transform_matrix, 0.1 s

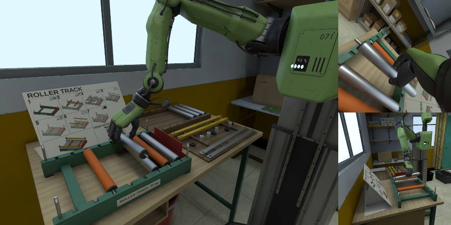R 507 -347 137, 2 -25 -97, 99 16 -2, 26, tips 15 25 124, 22 66 125, 5 66 125, -12 62 120. Base. Camera 690 194 445, -53 -78 -34, -83 55 4
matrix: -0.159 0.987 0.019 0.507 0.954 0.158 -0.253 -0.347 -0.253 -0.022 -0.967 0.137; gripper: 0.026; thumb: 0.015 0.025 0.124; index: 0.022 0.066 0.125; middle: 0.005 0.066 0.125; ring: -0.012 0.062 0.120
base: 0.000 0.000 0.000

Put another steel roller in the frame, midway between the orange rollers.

matrix: -0.161 0.987 0.025 0.507 0.955 0.162 -0.250 -0.346 -0.250 -0.016 -0.968 0.116; gripper: 0.011; thumb: 0.016 0.055 0.113; index: 0.021 0.050 0.120; middle: 0.005 0.055 0.121; ring: -0.012 0.058 0.119
